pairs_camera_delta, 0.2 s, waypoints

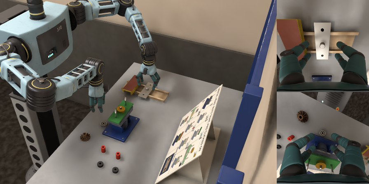R -187 64 1357, -1 77 63, 5 -63 77, 41, tips 19 -28 131, 19 29 131, -19 29 131, -19 -28 131. L 51 -46 1596, -1 78 63, 90 28 -33, 68, tips 19 42 131, 19 -43 131, -19 -42 131, -19 42 131. Base. Camera 1035, 1 -78 -63

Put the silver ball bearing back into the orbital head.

R: position x=-3 y=+53 z=+43 rotation rx=+0.1 ry=+0.0 rz=-0.2 grip=+1 index index_x=+0 index_y=+0 index_z=+0 middle middle_x=+0 middle_y=+0 middle_z=+0 ring ring_x=+0 ring_y=+0 ring_z=+0 | L: position x=+1 y=+0 z=+1 rotation rx=+0.0 ry=-0.3 rz=-0.4 grip=-1 thumb thumb_x=+0 thumb_y=+0 thumb_z=+0 index index_x=+0 index_y=+0 index_z=+0 middle middle_x=+0 middle_y=+0 middle_z=+0 ring ring_x=+0 ring_y=+0 ring_z=+0 | base forward=+0 left=+0 turn_left=+0.0
